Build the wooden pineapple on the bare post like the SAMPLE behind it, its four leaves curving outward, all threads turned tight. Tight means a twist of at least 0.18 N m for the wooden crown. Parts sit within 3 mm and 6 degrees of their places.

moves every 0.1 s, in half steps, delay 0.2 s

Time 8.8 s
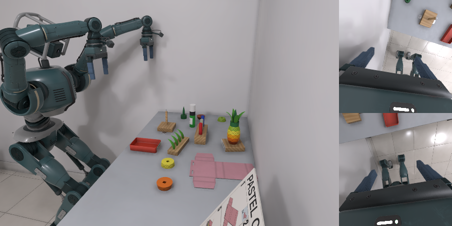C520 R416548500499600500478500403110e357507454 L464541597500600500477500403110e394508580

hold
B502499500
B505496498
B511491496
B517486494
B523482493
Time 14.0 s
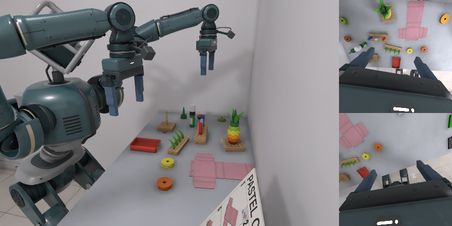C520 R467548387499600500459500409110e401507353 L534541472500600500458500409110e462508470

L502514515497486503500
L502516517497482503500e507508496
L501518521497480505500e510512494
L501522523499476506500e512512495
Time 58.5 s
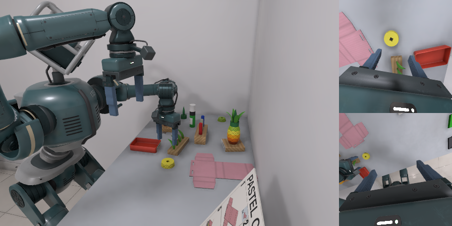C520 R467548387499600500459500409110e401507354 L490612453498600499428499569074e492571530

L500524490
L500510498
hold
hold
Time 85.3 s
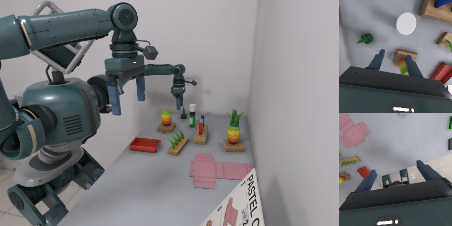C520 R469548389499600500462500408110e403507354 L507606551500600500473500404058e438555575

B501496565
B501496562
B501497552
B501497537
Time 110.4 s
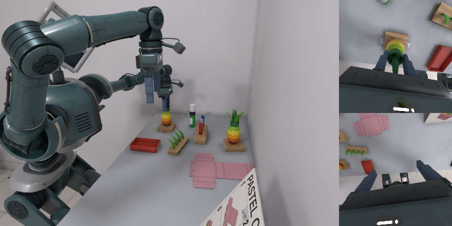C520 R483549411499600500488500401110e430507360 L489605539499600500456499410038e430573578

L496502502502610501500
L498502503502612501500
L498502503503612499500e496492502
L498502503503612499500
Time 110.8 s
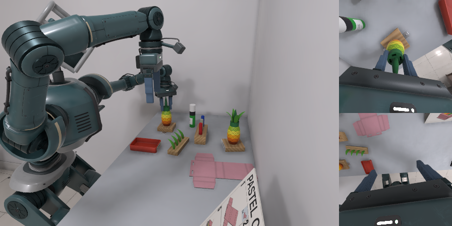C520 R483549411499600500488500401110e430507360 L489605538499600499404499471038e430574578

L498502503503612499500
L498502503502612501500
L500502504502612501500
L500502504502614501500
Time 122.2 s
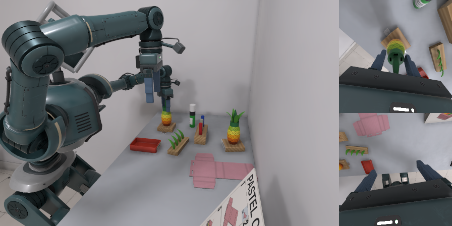C520 R483548411499600500488500401110e430507360 L489606539498600501547501412050e430572579

L500500500500386500500
L500500500500386500500
L500500500500388500500
L500500500500390500500
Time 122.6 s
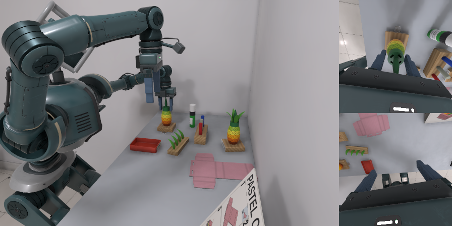C520 R483548411499600500488500401110e430507360 L489606539499600500596502474050e429573579

L500500500501398498500
L500500500501432498500
hold
hold
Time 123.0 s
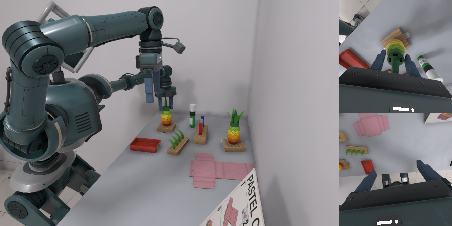C520 R483548411499600500488500401110e430507360 L489606539498600501586501550050e430573579

L500500500500500500494
hold
L500500500500500500494
L500500500500500500494
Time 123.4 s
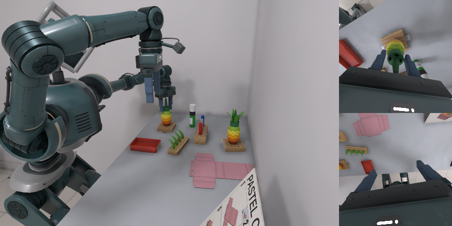C520 R483548411499600500488500401110e430507360 L489606539499600501580501560050e430573579

hold
L500500500500500500494
hold
L500500500500500500494
L500500500500508500500
L500500500499546502500
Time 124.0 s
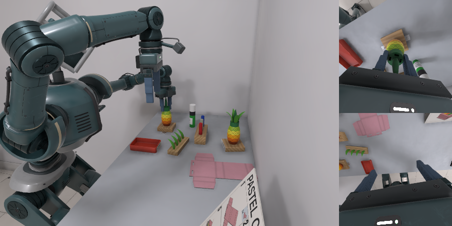C520 R483548411499600500488500401110e430507360 L489606539499600501580501560039e430573579

L500500500499586502500
L500500500499606502500
L498500499499608502500
L498500499499610502500
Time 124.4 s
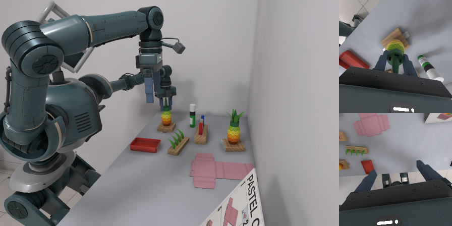C520 R483548411499600500488500401110e430507360 L489606539499600501595501532039e430573579

L498500499501610503500
L498500499501610503500
L497500501501608503500
L497500501501610503500
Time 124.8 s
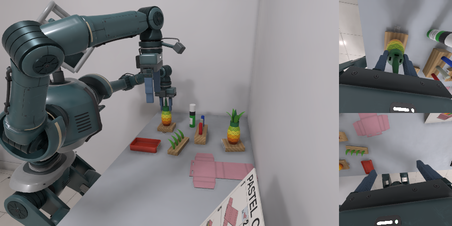C520 R483548411499600500488500401110e430507360 L489606539499600500589501454039e429573579

L497500501502610501500
L497500501502610501500
L497500501502610501500
L496500502502610501500
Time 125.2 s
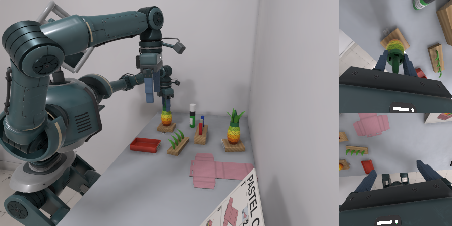C520 R483548411499600500488500401110e430507360 L489606539499600500530500405039e429573579

L496500502503610502500
L496500502503610502500
L496500502502602501500
L500500500500566500500e496494502
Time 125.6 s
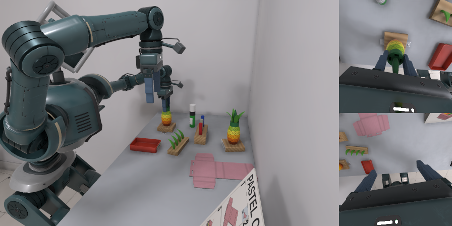C520 R483549411499600500488500401110e430507360 L489606539499600499452499412039e430573579

hold
hold
hold
hold
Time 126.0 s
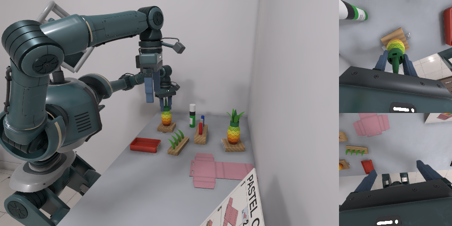C520 R483548411499600500488500401110e430507360 L489606539499600500417499445039e429573579

L500500500500500500514
hold
hold
hold
L500494500
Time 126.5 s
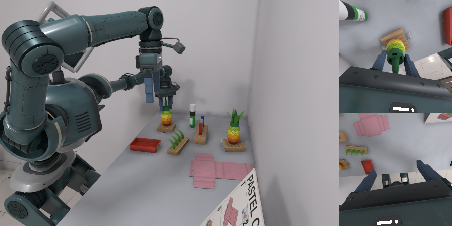C520 R483548411499600500488500401110e430507360 L489606539499600500416499445051e429573579

L500482500
L501468494
L503458483
L507466458497494498494e541502483
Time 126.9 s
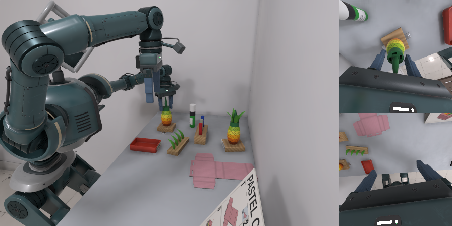C520 R483548411499600500488500401110e430507360 L489604539499600500416499445053e430573578

L515486425493482496500e547496480
L522504410491472492494e546496479
L528514419489466491494e541506478
L544520452488462488494
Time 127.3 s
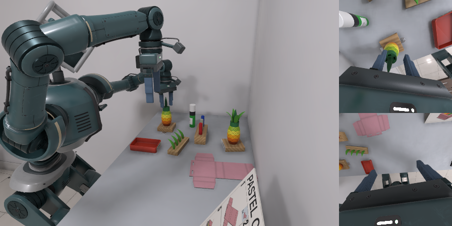C520 R483548411499600500488500401110e430507360 L490598530500600498420499440047e438573575

L568524492489458487493
L581526524489460487500
L581524540490462485495
L565518539493472489500
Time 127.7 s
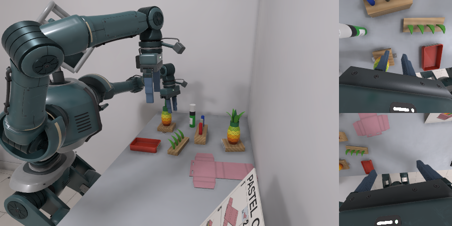C520 R483548411499600500488500401110e430507360 L500601519510599493439500421034e444575572

L545510530497484493500
L525506517
L509502508
hold
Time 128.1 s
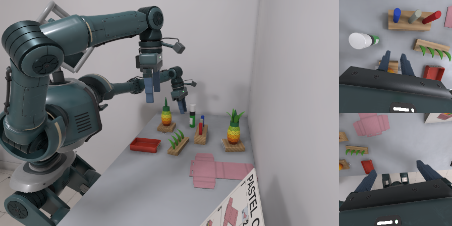C520 R483548411499600500488500401110e430507360 L514606526518598490457499410029e445577571

hold
hold
L500500500 B498496500
B495489500
B491481500
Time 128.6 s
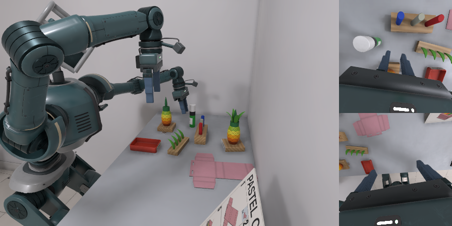C520 R483548411499600500488500401110e430507360 L515606527519598491457500410029e445577571

B488474500
B485469500
B484468500
B485468500
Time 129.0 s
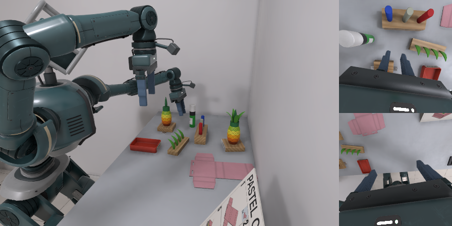C520 R478548403499600500488500401110e426507353 L510606519519598491457500410029e441577564

B486470501
B488473501
B490479500
B493486500
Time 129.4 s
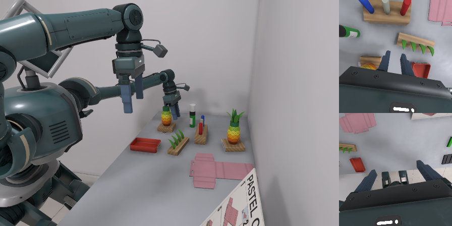C520 R470549390499600500488500401110e418507340 L502606507519598491457500410029e433577552

hold
hold
hold
hold
